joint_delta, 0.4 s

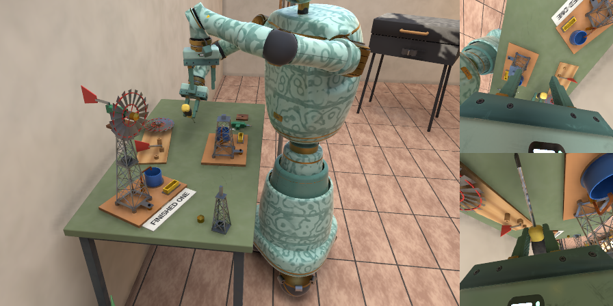R joints 29 63 -38 129 -142 64 164, 444 -211 119, 45 44 -77, -76 64 -8, 26. L joints 113 12 -88 85 144 -119 0, 481 12 322, -1 1 -100, 91 -42 -1, 57. Torso joints 297. Base. Camera 939 1035 729, -41 -75 -51, -88 48 0

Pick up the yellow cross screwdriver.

R356276676492461398438474 L473354548325480445328500 T501 B500500500
